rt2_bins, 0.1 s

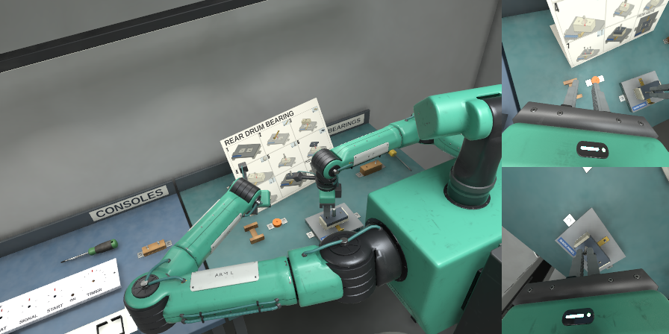R 451 75 89, -2 0 -100, 88 -48 -2, 8. L 529 286 164, 51 -29 -81, -46 -89 2, 27. Base. Camera -304 523 1074, 73 -21 -66, -37 -92 -12

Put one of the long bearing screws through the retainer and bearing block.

0 128 128 126 128 128 128 255 128 128 128 128 128 128 193 128 128 128
